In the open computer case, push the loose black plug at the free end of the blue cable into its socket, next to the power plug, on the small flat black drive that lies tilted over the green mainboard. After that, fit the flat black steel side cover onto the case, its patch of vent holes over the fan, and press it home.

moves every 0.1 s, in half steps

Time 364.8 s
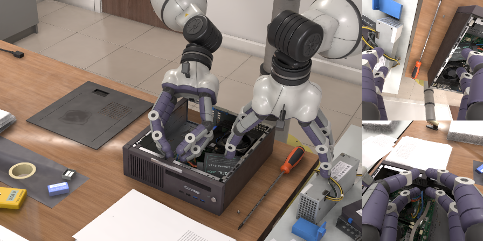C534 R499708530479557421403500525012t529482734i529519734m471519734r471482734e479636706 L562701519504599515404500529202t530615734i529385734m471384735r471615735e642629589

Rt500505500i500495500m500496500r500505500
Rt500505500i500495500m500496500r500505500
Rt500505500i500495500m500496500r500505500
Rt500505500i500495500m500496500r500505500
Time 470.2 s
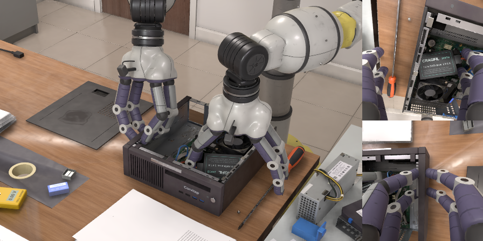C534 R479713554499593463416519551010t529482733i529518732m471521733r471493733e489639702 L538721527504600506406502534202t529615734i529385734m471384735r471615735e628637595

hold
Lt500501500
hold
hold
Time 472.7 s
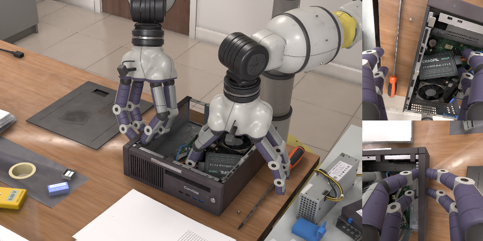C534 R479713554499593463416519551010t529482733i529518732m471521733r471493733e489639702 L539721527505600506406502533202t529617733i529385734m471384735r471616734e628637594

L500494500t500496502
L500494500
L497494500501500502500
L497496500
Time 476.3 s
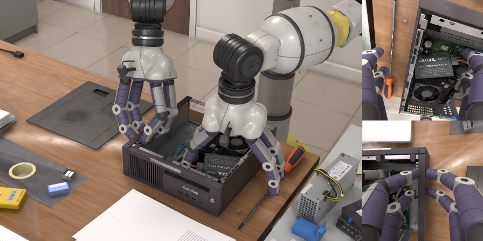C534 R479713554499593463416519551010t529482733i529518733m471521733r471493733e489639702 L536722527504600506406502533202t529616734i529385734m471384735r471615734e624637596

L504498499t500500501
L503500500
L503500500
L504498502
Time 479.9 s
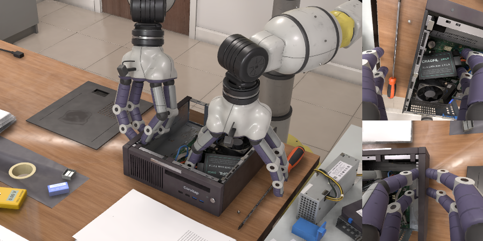C534 R479713554499593463416519551010t529482733i529518732m471521733r471493733e489638702 L538721526504600507406502534202t529615735i529385734m471384735r471616735e626637595

Ri501462481m501464482r501524488 Lt501499500
Ri501462481m501464482r501524488
Ri501462481m501464482r501524488 L502500499
Ri501462481m501464482r501524488
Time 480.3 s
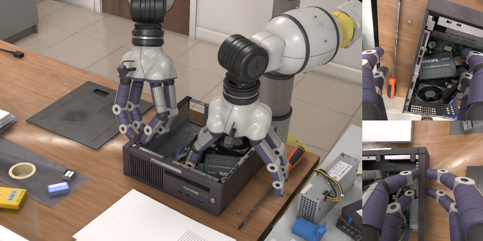C534 R479713554499593463416519551010t529482733i529518732m471521733r471493733e489638702 L538722526504600507406502534202t530615735i529385734m471384735r471616735e626637595

Ri501462481m501464482r501524488 Lt499500500
Ri501462481m501464482r501524488
Ri501462481m501464482r501524488
Ri501462481m501464482r501524488 L501500502
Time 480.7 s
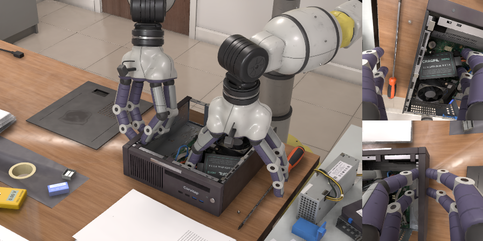C534 R479713554499593463416519551010t529482733i529518732m471521733r471493733e489638702 L538722526504600507406502533202t530615735i529385734m471384735r471616735e626637595

Ri501462481m501464482r501524488
Ri501462481m501464482r501524488 L503500503
Ri501462481m501464482r501524488
Ri501462481m501464482r501524488 L503498503t500501500
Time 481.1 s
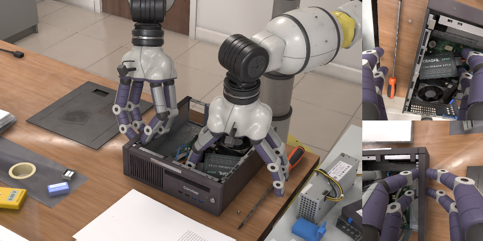C534 R479713554499593463416519551010t529482733i529518732m471521733r471493733e489638702 L538722526504600506406502533202t530615735i529385734m471384735r471616735e627637595

Ri501462481m501464482r501524488
Ri501462481m501464482r501524488
Ri501462481m501464482r501524488 L501500502t500499500
Ri501462481m501464482r501524488
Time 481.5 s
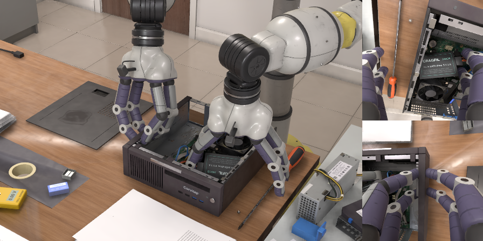C534 R479713554499593463416519551010t529482733i529518732m471521733r471493733e489638702 L538722526504600506406502533202t530616734i529385734m471384735r471616735e627637595

Ri501462481m501464482r501524488 L503500500
Ri501462481m501464482r501524488
Ri501462481m501464482r501524488
Ri501462481m501464482r501524488
Ri501462481m501464482r501524488 Lt499498501
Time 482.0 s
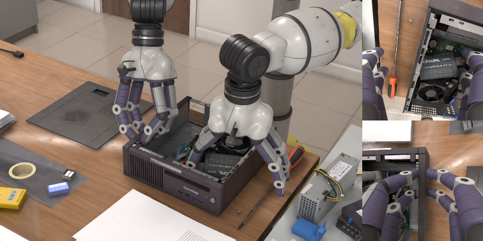C534 R479713554499593463416519551010t529482733i529518732m471521733r471493733e489638702 L539722526504600506406502533202t530616734i529385734m471384735r471616735e628637595

Ri501462481m501464482r501524488
Ri501462481m501464482r501524488 L501498502
Ri501462481m501464482r501524488
Ri501462481m501464482r501524488 L501496502
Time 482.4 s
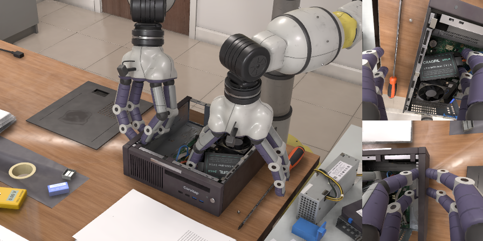C534 R479713554499593463416519551010t529482733i529518732m471521733r471493733e489638702 L539721526504600506406502533202t529615735i529385734m471384735r471616735e628637595

Ri501462481m501464482r501524488
Ri501462481m501464482r501524488 L502496499
Ri501462481m501464482r501524488
Ri501462481m501464482r501524488 L503498500t500499500
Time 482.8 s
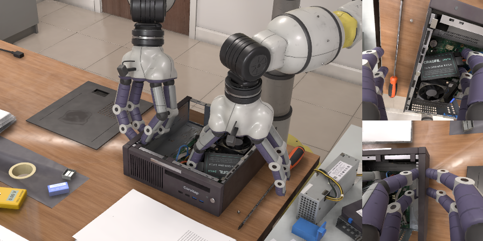C534 R479713554499593463416519551010t529482733i529518732m471521733r471493733e489638702 L539721526504600506406502533202t529615735i529385734m471384735r471616735e628637594

Ri501462481m501464482r501524488 L503500500
Ri501462481m501464482r501524488 L504500499
Ri501462481m501464482r501524488
Ri501462481m501464482r501524488 L503500500
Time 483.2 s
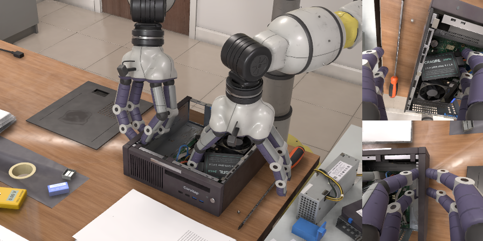C534 R479713554499593463416519551010t529482733i529518732m471521733r471493733e489638702 L540721526504600506406502533202t529615734i529385734m471384735r471616735e629637594

Ri501462481m501464482r501524488 L503500500
Ri501462481m501464482r501524488
Ri501462481m501464482r501524488 L503498500
Ri501462481m501464482r501524488
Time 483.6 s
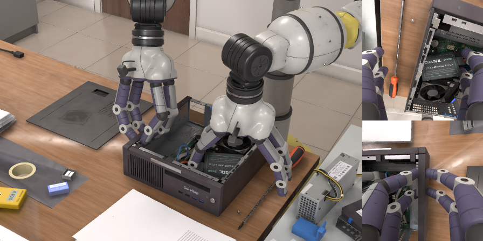C534 R479713554499593463416519551010t529482733i529518732m471520733r471493733e489638702 L540721526504600506406502533202t529616734i529385734m471384735r471616735e629637594

Ri501462481m501464482r501524488
Ri501462481m501464482r501524488
Ri501462481m501464482r501524488 Lt500498501
Ri501462481m501464482r501524488
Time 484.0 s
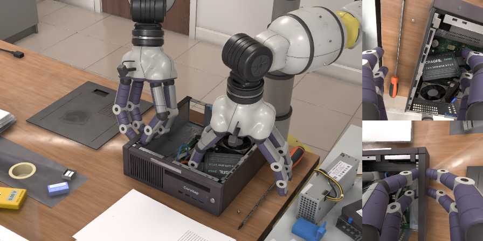C534 R479713554499593463416519551010t529482733i529518732m471520733r471493733e489638702 L540721526504600506406502533202t529615734i529385734m471384735r471616735e629637594

Ri501462481m501464482r501524488 L498498501
Ri501462481m501464482r501524488 L497498500
Ri501462481m501464482r501524488 L497498500
Ri501462481m501464482r501524488 L497498503
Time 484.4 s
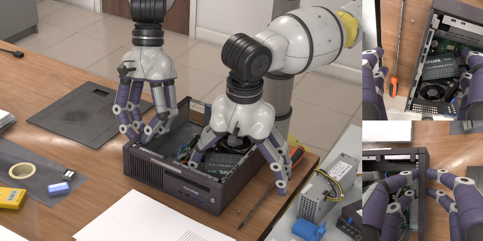C534 R479713554499593463416519551010t529482733i529518732m471520733r471493733e489638702 L540721526504600507406502533202t529614735i529385734m471384735r471616735e628637594

Ri501462481m501464482r501524488 L497498503t501500500
Ri501462481m501464482r501524488
Ri501462481m501464482r501524488 L497498500t500501499
Ri501462481m501464482r501524488 L497498500
